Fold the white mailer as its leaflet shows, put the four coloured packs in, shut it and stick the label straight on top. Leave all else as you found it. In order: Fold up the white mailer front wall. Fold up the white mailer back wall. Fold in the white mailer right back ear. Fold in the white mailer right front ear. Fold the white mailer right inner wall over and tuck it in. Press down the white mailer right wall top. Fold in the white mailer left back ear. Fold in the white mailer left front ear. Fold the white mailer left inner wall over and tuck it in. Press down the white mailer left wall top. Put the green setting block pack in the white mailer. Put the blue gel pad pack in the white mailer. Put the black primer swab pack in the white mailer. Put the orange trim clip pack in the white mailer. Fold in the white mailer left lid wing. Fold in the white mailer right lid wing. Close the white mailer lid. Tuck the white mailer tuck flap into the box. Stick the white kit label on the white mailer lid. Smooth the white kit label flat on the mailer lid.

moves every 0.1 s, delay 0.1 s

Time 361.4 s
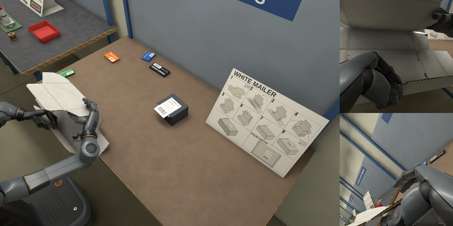C551 R394693419424496565565489575066t520505623i527587625m506587625r484584621e349680317 L349731421559570461432519430000t515464622i524452623m506448622r487444619e227667398

R510501511498500502500t498499500i500502500m500503500
R511502509t498496500i501507500m500507500r499509500
R513502507499501501500t499495500i501508500m500508500r499507500
R514504505r500504500
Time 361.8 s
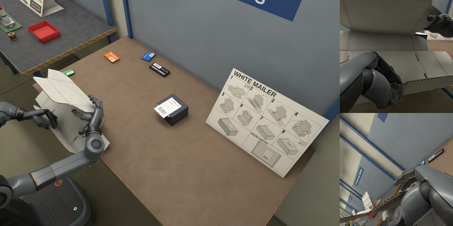C551 R399693423424496565565492576080t517498623i528594625m506594625r483597621e354680320 L349731421560570461432519430000t516464622i524452623m506448622r487445619e227667398

R515505503t500499500i500502500m500502500r500500499
R517505500t500501500r500499500 Lt507470486m500505498
R520504495t500504500i500498500m500497500r500498500
R525503485t500504501m500499500r500496500e514497502
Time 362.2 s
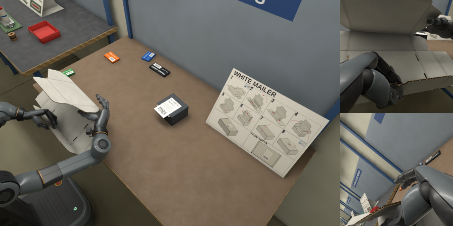C551 R405695424424495565565493575087t517496623i528598625m506598625r483598621e359680323 L349731421560570461432519430000t516464622i524452623m506448622r487445619e227667398

R530502476t500514501i500493501m500496500r501494500e516495499
R531502475499499498500t500505500i500496500m500496500r500496500e520493498
R528502480499498495500i500497499m500495500r500495500 L501500500500500499500
R522504492498495491500t500500499i500498499m500495500r500495500 L500499500501500498500
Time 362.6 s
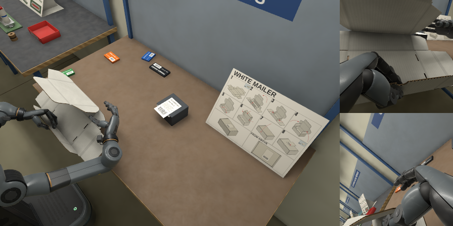C551 R417696415424498564564492576072t517505624i528592625m506594625r483593621e366678323 L349730421560570461432519430000t516464622i524452623m506448622r487445619e227667398

R516506501498493487500t500503500i500496500m500495500r500495500 L499499500502500498500
R512506507497492485500t500504500i499494500m500495500r500496500 L499499500503500497500
R510506510497491484500t500504500i500496500m500499500r500496500 L499498501503500497500t507470486m500504499r500503499
R510506510497491483500t500518499i499490500m500495500r500496500 L499498500503500497500
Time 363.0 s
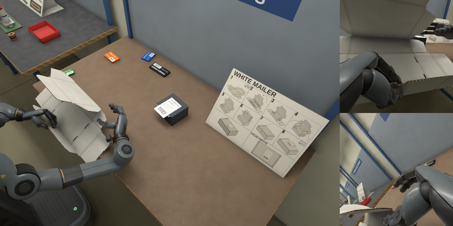C551 R424699415419514556554483582064t517507624i527587625m506588625r484587621e378674327 L349730420563569464432525430000t516464622i524452623m506448622r487445619e227667398

R510506510496491483500t500503500i500496500r500496500 L499498500503500497500
R510506510496492483500t500501500i500496500m500495500r500496500 L499498500503499497500
R510506510497492483500t500498500i500497500m500495500r500495500 L499499500503499497500
R508507509497491484500t500503500i500498500m500499500 L499499499503500497500
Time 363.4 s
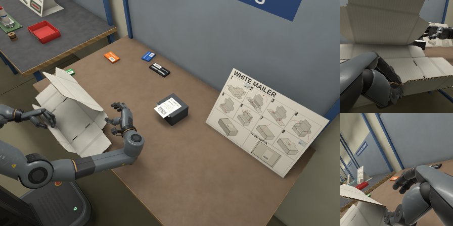C551 R428703419419537544537475589052t517514624i527581625m506583625r484581621e388668333 L348728421566568467434531431000t516464622i524452623m506448622r487445619e226666396

R508506510497491483500t500513498i499493499m500497499r500497500 L499499499503500497500
R507506510497491483500t500501500i500498500m500497500 L498499499503500496500
R506506510497491483500t500502500i500498500r500498500 L498498499503500496500
R505507509496492483500t500496501m500497501 L499498498503500497500t507470486r500504498
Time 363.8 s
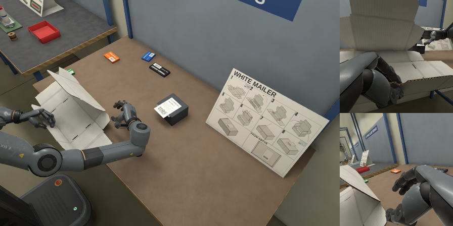C551 R431706423425558532518472594042t517520623i526576624m506579624r485578621e395663340 L348728420569566471436538433000t516464622i524452623m506448622r487445619e226665395

R504507509496492483500m500498500 L499499498503500497500
R503506509497491484500m500498500r500499500 L499499499504500496500
R503506509497491484500 L499499499504500496500
R502507509497492483500 L499498499503500497500
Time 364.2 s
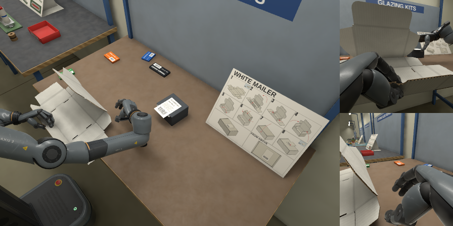C551 R433710426438576520499474597042t517518624i526576624m506576625r485576621e399658344 L347727420573564474438545435000t516464622i524452623m506448622r487445619e225665395

R501507509497491483500 L499498499503500497500
R501507509497491483500 L499498499503500497500
R501507509497491484500 L499499499503500496500
R501507509497492484500 L500499499503500497500
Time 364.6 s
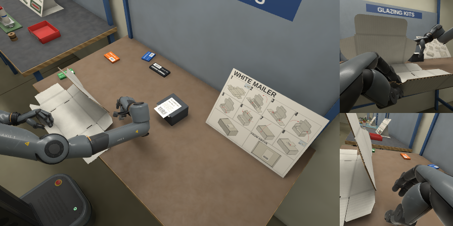C551 R434714430458590509481481596042t517518624i526576624m506576625r485576621e401656346 L347726419576561477440550438000t517464622i524451623m506448622r487446618e225664395

R501507509497492483500 L500499499503500498500
R501507508498491483500
R500508508498491484500 Lt507471486i498520488m500503499
R500508508497491484500
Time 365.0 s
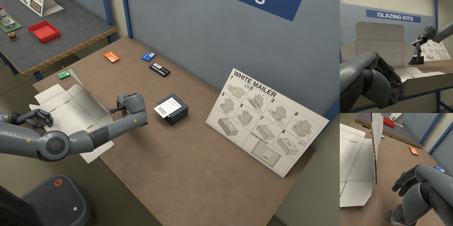C551 R435717433477597502467490594042t517518624i526576624m506576625r485576621e403654347 L347725419577560479442554439000t517464622i524451623m506448623r487446618e226665394

R500507508497492484500
R500504505498495490500
hold
Lt507468485i498524488m500506498
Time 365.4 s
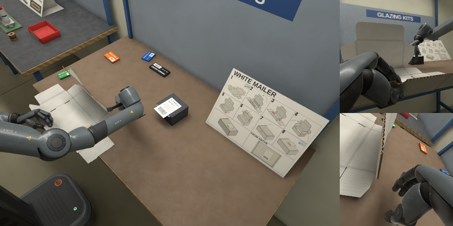C551 R436720436498600497456502590042t517518624i526576624m506576625r485576621e403653347 L347725419577560479442554439000t517464622i524451623m506448623r487446618e226665394

hold
hold
Rt515507500i501511500m500505501r500501500
Rt540526494i503533496m500517502r499512501
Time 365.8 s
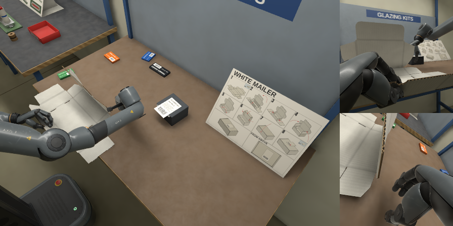C551 R436720435498600497456502590042t518518624i526577624m506576625r485576621e403653347 L347725419577560479442554439000t517464623i524452624m506449623r487446618e225665395

Rt551547478i506554482m500551495r497537497
Rt535561462i505547477m500566480r495554486
Rt500561457i503527482m500546481r495549478
Rt484541471i501510491m500523482r497529480 Lt507467484i498524486r500503499
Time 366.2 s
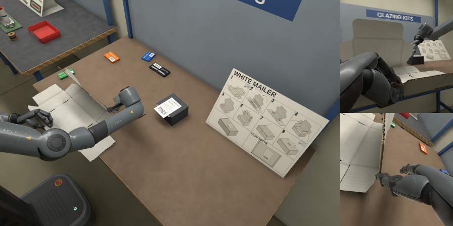C551 R436720435498600497456502590046t576574595i532633606m506638615r480624614e403653347 L347725419577560479442554439000t517464623i524452624m506449623r487448618e225665395

Rt486517489i501507493m500506494r499507493 Lt506466483i498525485r500498502
Rt496501501i500501499m500494505r500498501
Rt496492510i499489510m500447522r502477515 Lr500499501
Rt490486515i498481516m500403499r507426513
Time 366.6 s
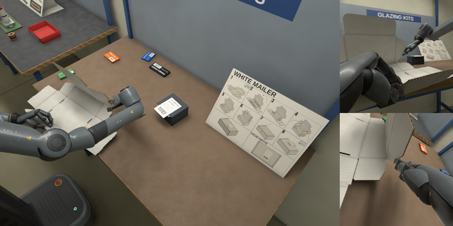C551 R436720435498600497456502590025t561600577i533639600m506642611r479638603e403653347 L347725419577560479442554439000t517465623i524452624m506450623r487447619e226665394

Rt480482515i498479515m500409456r508403475
R500500500t480485509i498485509m500450443r505430443
Rt486493502i499490505r501475449 Lt507466483m500504499r500502499
Rt495495502i499493503
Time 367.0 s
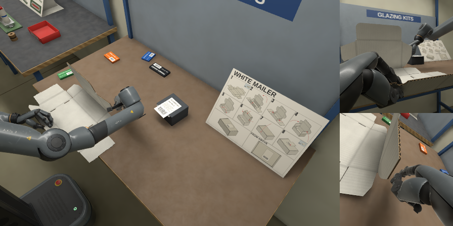C551 R436720435498600497456502590000t540581594i530616618m506540574r487537573e403653347 L347725419577560479442554439000t516465623i524452624m506449623r487446619e226664394

Rt497498501m500500494r500501493
R500501500499500501500m500501495
R498504498495501505500t499499501
R495507496490502510500t499499500
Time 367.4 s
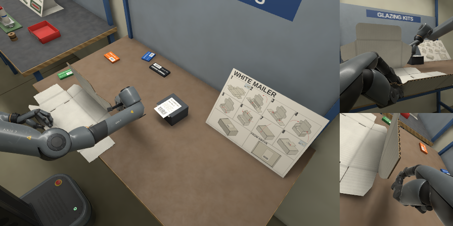C551 R436720435496600496456502590000t536578595i530611620m506540565r487538560e403653348 L347725419577560479442554439000t516465623i524452624m506449624r487447619e226665394

R492509497488502512500
R490509500488501512500
R483510508491500510500
R477510516493499508500
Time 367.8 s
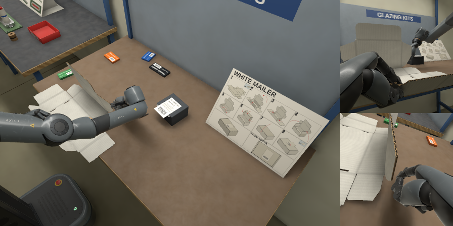C551 R431724434479596480457510590000t535577595i530610620m506541564r487538560e403650359 L347725419577560479442554439000t516465623i524452624m506449624r487447619e226664394

R473511520495497506500
R473511520497496505500
R477509511498497503500
R484506501498498502500
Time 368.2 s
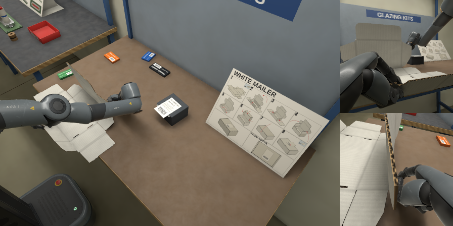C551 R420728442472592473452511587000t535577595i530610620m506541564r487538560e397646376 L347725419577560479442554439000t516465623i524452624m506449624r487447619e226665394

R491504493
R492501492t501500500 Li498524486m500504498r500504498
R494496493
R494491495
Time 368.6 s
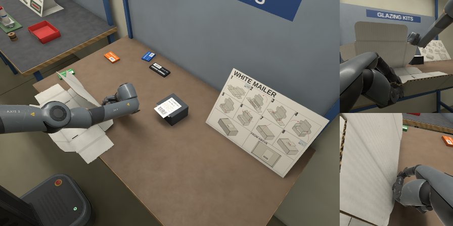C551 R415729440471591471451512587000t535578594i530610620m506541564r487538560e397650372 L347725419577560479442554439000t516465623i524453624m506449624r487447619e225664395

R494488495
R494487494e503508478
R492486492501500500500e502509476
R490485490i500499501e502508474
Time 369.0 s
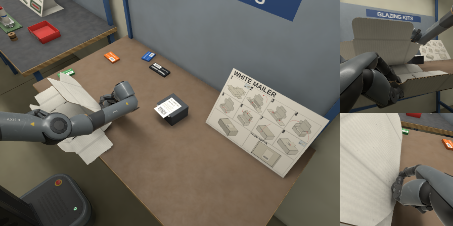C551 R413724438471591471452512587000t536578594i530610620m506541564r487538560e399653362 L347726419577560479441554439000t517465623i524452624m506449624r487448618e225665395

R486489487501500499500
R485494486502499498500
R489498490 Lt506466483i498526484r500498501
R494501496
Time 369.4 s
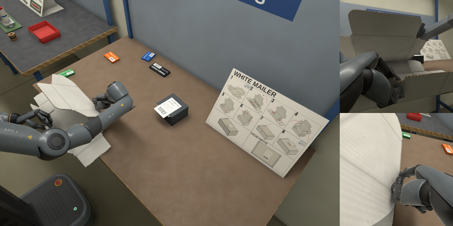C551 R409719433473593474453511587000t536577594i530611621m506541564r487538560e400656350 L347726419577560479441553439000t517465623i524451624m506450623r487450617e225664394

R497502499
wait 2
Ri500499500
hold
R497501499500497500500 L504497504499500501500
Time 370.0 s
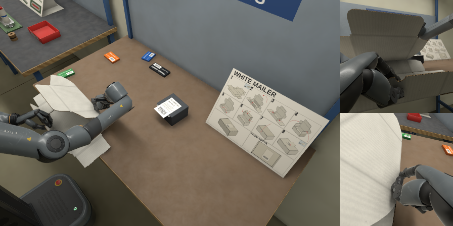C551 R408719432472593474453510588000t536577594i530610621m506541564r487538560e400657348 L346726419577561479441553439000t518465623i524451624m506451623r487448618e225664394

R497500499500496500500i500499500 L506496506497500502500t505466483i498527484m500501499
R496500499500496500500 L508495507496500503500
R496500500500495500500 L508495507495500504500
R496500499500495500500 L508495508495500504500
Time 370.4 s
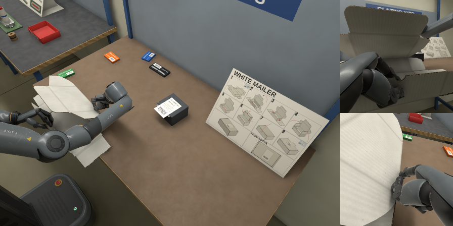C551 R408718432473593474451509587000t536577594i530610620m506541564r487538560e400657348 L348725420574563476439548437000t518465623i524451624m506451623r487448618e225665395

R496500499500495500500i500498501 L508495508496500503500
R496500499500495500500 L509495508496500503500
R496500499500495500500 L509495508496500504500
R495501497500496500500i500499501 L507496507497499503500
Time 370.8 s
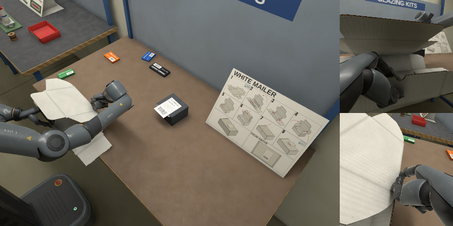C551 R407717432473593474447508584000t536577594i529609621m506541564r487538560e400657349 L350724422570566471436539434000t518465623i524451624m506451623r487448618e226665397

R494501496500497500500 L506498505497499501500t504466483i497528483m500500501
R493501494 L504498503
R491501492500498499500i500501500
R490502491 Lm500502499
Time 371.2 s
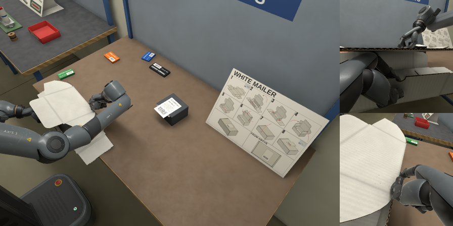C551 R405717431474593474444508583000t536577594i529608622m506541564r487538560e400657347 L351723424567567469435533432000t517464623i524451624m506450624r487448618e226666397

R490502491501498499500i500501499
R490503491i500502499
R491504492501499499500
R491505492501499499500
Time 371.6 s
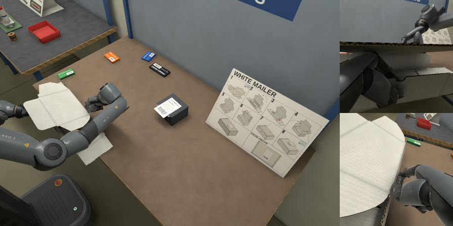C551 R401717427476594475444507583000t536577594i529609621m506541564r487538560e400658341 L351723424567567469435533432000t517464623i524451624m506450624r487448618e226666397

R491504492501498499500
R493503494
hold
hold
